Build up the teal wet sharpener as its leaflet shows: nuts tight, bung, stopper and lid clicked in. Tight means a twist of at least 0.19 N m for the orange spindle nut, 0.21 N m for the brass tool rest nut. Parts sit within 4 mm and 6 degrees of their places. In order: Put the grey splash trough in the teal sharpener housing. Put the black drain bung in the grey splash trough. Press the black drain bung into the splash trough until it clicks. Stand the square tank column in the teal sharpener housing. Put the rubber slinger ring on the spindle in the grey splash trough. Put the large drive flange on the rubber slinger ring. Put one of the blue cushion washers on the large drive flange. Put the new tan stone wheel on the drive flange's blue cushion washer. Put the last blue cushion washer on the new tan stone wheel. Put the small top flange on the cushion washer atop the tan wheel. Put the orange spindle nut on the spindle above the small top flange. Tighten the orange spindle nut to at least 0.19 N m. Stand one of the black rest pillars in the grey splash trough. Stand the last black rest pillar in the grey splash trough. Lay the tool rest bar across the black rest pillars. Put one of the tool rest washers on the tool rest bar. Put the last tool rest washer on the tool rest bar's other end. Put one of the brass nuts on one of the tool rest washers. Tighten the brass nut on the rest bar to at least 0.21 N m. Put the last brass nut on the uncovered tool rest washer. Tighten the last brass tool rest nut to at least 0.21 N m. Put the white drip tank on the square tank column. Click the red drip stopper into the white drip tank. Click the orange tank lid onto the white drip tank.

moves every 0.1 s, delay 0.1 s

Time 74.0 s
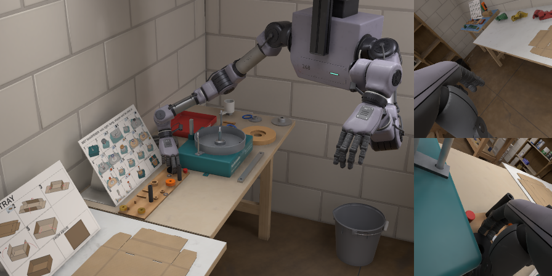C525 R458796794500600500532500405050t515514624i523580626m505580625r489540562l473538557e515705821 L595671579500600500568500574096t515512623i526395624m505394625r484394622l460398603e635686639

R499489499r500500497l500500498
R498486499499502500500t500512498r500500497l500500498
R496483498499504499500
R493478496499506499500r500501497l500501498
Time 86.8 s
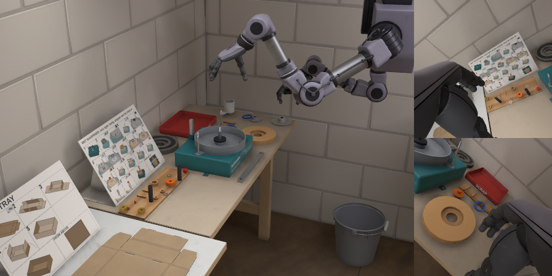C525 R595758893498600498402499521066t515506625i524587625m505587625r489540566l473538559e692732861 L517671735500600500598500479096t515512623i526395624m505394625r484394622l460398603e590685731

hold
hold
R500501501t500499500
R499506508500501500500t500503500i500496500m500496500
R499512517500503500500t500504500i500495500m500495500
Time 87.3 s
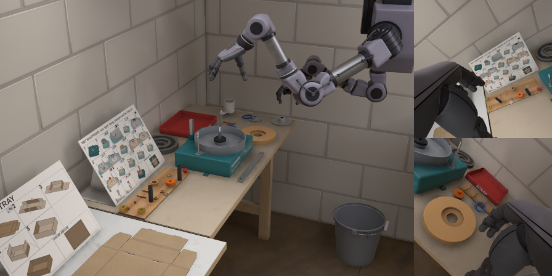C525 R595759893499600498402499521066t515506625i524587625m505587625r489540566l473538559e692732862 L517671735500600500598500479096t515512623i526395624m505394625r484394622l460398603e590686731

R498518526501504500500m500496500
R498523532501505499500t500499500i500499500m500499500
R497526536501505499500t500506500i500497500m500497500r500500499
R497527538501505500500t500501500i500499500m500499500r500500501
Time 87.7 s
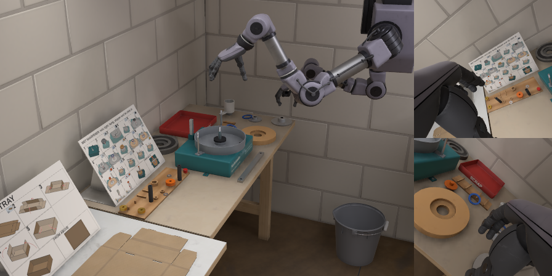C525 R594767905500600499404500527059t515509625i524582625m505583625r489540566l473538559e693731875 L517671735500600500598500479096t515512623i526395624m505394625r484394622l460398603e590685731

R498527539501506500500t500502500i500499500m500499500r500500501
R498525538501506500500i500501500m500501500r500500501
R498524535501505500500
R499521530501504500500i500501500
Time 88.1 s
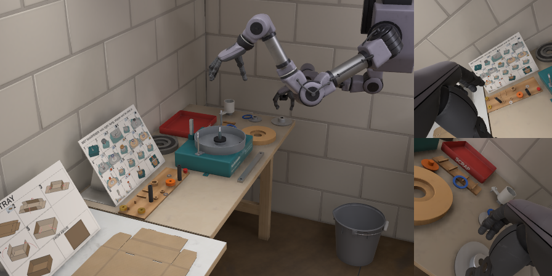C525 R593778921500600499406500535055t515511625i524581625m505582625r489540567l473538559e692729887 L517671735500600500598500479096t515512623i526395624m505394625r484394622l460398603e590686731

R499515522501504500500
R499509514
R500505507
hold
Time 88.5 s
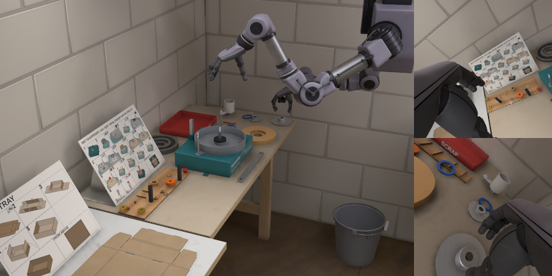C525 R593784930500600500408500539056t515511625i524582625m505582625r489540567l473538559e690728891 L517671735500600500598500479096t515512623i526395624m505394625r484394622l460398603e590686731

hold
hold
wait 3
R499500499
hold
